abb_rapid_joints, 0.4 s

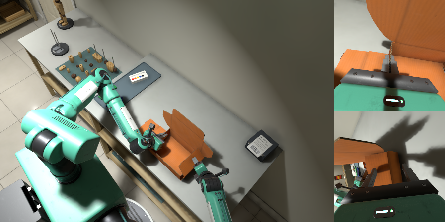R joints 52 52 -81 112 64 -33 61, 543 -113 94, 33 65 -69, 8 -74 -66, 75. L joints 65 35 -115 116 -3 -86 115, 532 146 47, 81 9 -57, 11 -99 0, 2. Torso joints 715. Base. Camera 88 -427 1380, 35 43 -83, 78 -62 0
T_ROB_R: MoveAbsJ [52.1,52.0,-80.7,111.6,63.9,-32.6,61.4], vmax, fine, tool0;
T_ROB_R: g_MoveTo 75.2;
T_ROB_L: MoveAbsJ [64.7,34.7,-115.3,116.3,-3.2,-85.6,115.1], vmax, fine, tool0;
T_ROB_L: g_MoveTo 2.4;
Set_torso [715.1];
Set_base [0.0,0.0,0.0];

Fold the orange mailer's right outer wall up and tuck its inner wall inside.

T_ROB_R: MoveAbsJ [36.8,44.5,-69.2,114.3,26.5,-36.1,85.2], vmax, fine, tool0;
T_ROB_R: g_MoveTo 75.3;
T_ROB_L: MoveAbsJ [63.8,34.3,-116.2,115.1,-5.4,-85.8,115.9], vmax, fine, tool0;
T_ROB_L: g_MoveTo 0.0;
Set_torso [714.3];
Set_base [0.0,0.2,0.0];
